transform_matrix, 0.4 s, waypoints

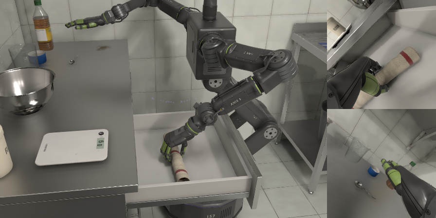R 616 -220 1032, 47 -2 -89, 89 -1 47, 29, tips 56 104 74, 27 143 97, 4 153 102, -18 145 97, -40 123 85. L 243 479 785, 5 1 -100, -100 7 -5, 31, tips 16 -20 125, 21 -67 126, 4 -65 126, -12 -64 122, -28 -62 110. Base. Camera 379 1450 1572, -9 -86 -51, -99 10 -1
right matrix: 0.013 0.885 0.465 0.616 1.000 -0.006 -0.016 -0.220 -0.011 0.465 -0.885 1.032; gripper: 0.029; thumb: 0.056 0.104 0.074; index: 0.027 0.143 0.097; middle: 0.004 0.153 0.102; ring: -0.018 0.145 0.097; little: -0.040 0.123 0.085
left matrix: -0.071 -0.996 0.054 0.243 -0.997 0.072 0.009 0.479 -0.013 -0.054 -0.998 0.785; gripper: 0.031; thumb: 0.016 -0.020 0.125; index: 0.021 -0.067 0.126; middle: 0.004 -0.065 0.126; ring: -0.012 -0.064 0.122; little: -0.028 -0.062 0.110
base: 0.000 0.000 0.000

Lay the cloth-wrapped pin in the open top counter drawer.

right matrix: 0.013 0.885 0.465 0.616 1.000 -0.006 -0.016 -0.221 -0.012 0.466 -0.885 1.032
left matrix: -0.071 -0.996 0.054 0.243 -0.997 0.071 0.008 0.479 -0.011 -0.054 -0.998 0.785; gripper: 0.059; thumb: 0.015 -0.010 0.125; index: 0.021 -0.084 0.126; middle: 0.004 -0.085 0.126; ring: -0.012 -0.083 0.122; little: -0.029 -0.087 0.110
